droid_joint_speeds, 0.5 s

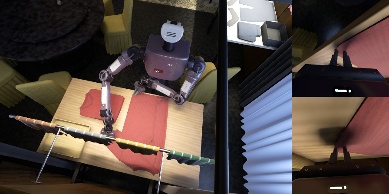R joints 35 44 -55 68 -23 -25 74, 644 -331 818, 62 1 -79, -1 100 0, 19. L joints 32 -5 -116 93 -3 -75 81, 142 -216 818, 36 -35 -87, 70 71 0, 16. Torso joints 820. Base. Camera 881 -11 2265, -45 -6 -89, -22 98 4

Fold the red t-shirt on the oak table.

[-0.01, -0.01, 0.00, 0.02, 0.02, -0.03, 0.00, 0.95, 0.02, 0.01, -0.02, 0.02, 0.02, 0.00, 0.01, 0.94, 0.000, 0.000, 0.000, 0.000]
